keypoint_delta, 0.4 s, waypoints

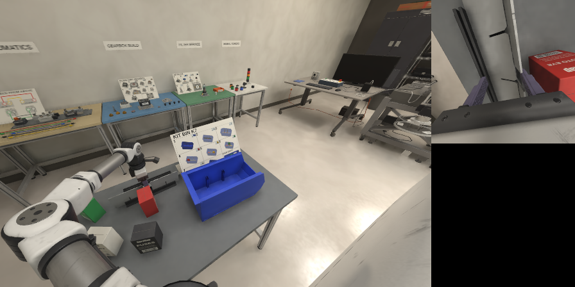R -368 612 494, 0 100 0, 53 0 -85, 70. Base. Head -28 36. Camera 685, 0 59 81, 100 0 0

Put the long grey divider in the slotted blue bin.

R497522505499499501499501501 B499500500
